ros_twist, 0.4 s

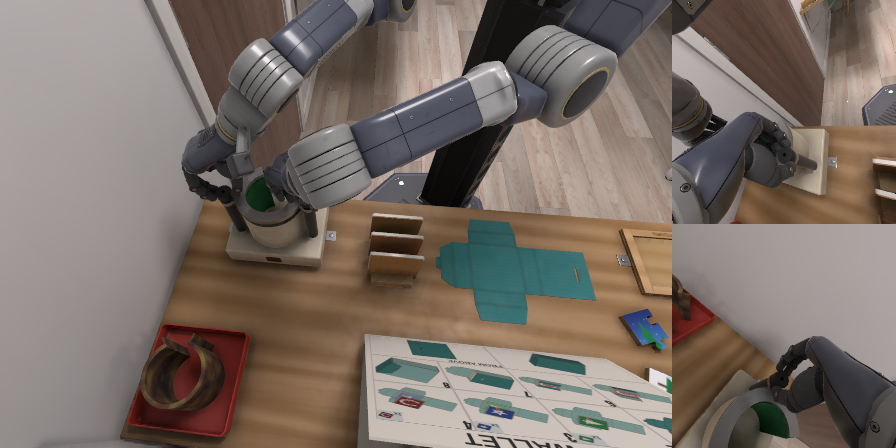R 615 -125 170, 0 0 -100, 72 -69 0, 22, tips 15 28 124, 24 66 125, 6 65 125, -10 41 57, -22 41 52. L 520 -10 171, 0 0 -100, 24 97 0, 22, tips 15 -30 124, 21 -66 126, 4 -67 125, -12 -62 122, -28 -64 110. Base. Camera 706 260 640, -34 -37 -86, -72 70 -2

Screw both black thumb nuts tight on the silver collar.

right_twist: {linear: {x: 0.000, y: -0.001, z: -0.001}, angular: {x: 0.02, y: 0.00, z: 0.85}}
right_gripper: {position: 0.026}
right_thumb: {thumb_x: -0.005, thumb_y: -0.025, thumb_z: 0.004}
right_index: {index_x: 0.001, index_y: 0.010, index_z: 0.001}
right_middle: {middle_x: 0.000, middle_y: 0.015, middle_z: 0.003}
right_ring: {ring_x: 0.000, ring_y: -0.003, ring_z: 0.000}
right_little: {little_x: 0.000, little_y: 0.000, little_z: 0.000}
left_twist: {linear: {x: 0.001, y: -0.003, z: -0.002}, angular: {x: 0.00, y: 0.00, z: 0.86}}
left_gripper: {position: 0.025}
left_thumb: {thumb_x: 0.000, thumb_y: 0.015, thumb_z: 0.002}
left_index: {index_x: 0.001, index_y: -0.020, index_z: 0.002}
left_middle: {middle_x: -0.001, middle_y: -0.011, middle_z: 0.001}
left_ring: {ring_x: 0.000, ring_y: -0.005, ring_z: 0.000}
left_little: {little_x: 0.000, little_y: -0.005, little_z: 0.000}
cmd_vel: {linear: {x: 0.000, y: 0.000}, angular: {z: 0.000}}
